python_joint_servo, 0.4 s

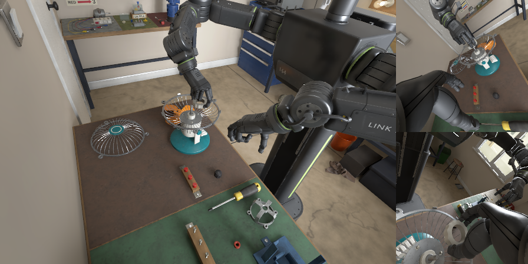R joints 99 47 -104 104 129 -64 -68, 436 -108 225, 0 0 -100, -40 92 0, 44, tips 13 9 104, 20 66 106, 5 66 105, -9 36 47, -19 36 42. L joints 118 64 -118 127 99 -44 -1, 430 150 258, 0 0 -100, -50 87 0, 66, tips 13 0 105, 20 -78 106, 5 -78 105, -8 -34 56, -18 -33 50. Torso joints 735. Base. Camera 740 428 651, -36 -64 -68, -89 44 6
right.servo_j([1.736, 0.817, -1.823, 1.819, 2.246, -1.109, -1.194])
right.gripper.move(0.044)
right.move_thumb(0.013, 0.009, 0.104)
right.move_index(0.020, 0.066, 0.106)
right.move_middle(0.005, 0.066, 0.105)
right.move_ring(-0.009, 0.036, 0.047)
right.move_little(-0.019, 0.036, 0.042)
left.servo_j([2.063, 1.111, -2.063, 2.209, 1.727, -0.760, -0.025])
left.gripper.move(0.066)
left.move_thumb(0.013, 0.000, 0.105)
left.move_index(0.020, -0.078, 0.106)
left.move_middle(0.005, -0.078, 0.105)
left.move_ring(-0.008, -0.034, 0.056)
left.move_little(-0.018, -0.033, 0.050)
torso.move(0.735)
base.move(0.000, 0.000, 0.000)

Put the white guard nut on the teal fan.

right.servo_j([1.809, 0.718, -1.953, 1.602, 2.398, -1.410, -1.733])
right.gripper.move(0.029)
right.move_thumb(0.013, 0.022, 0.103)
right.move_index(0.020, 0.059, 0.105)
right.move_middle(0.005, 0.060, 0.104)
right.move_little(-0.018, 0.036, 0.042)
left.servo_j([2.063, 1.111, -2.063, 2.211, 1.727, -0.761, -0.024])
left.move_thumb(0.013, -0.001, 0.105)
